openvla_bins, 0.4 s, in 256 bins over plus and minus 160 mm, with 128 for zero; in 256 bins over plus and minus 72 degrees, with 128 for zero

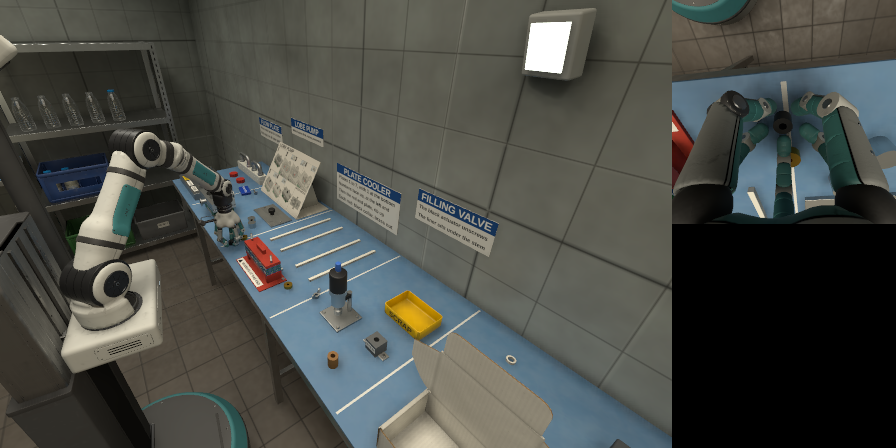R -454 73 1391, -1 86 51, 41 -46 78, 38, tips 0 -27 147, 25 -8 146, 16 22 147, -15 21 146, -26 -8 146. Base. Camera 786, 0 -86 -51

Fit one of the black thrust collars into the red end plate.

128 128 128 128 128 128 46 128 134 128 124 130 128 125 124 128 131 124 128 132 130 128 128 128 128
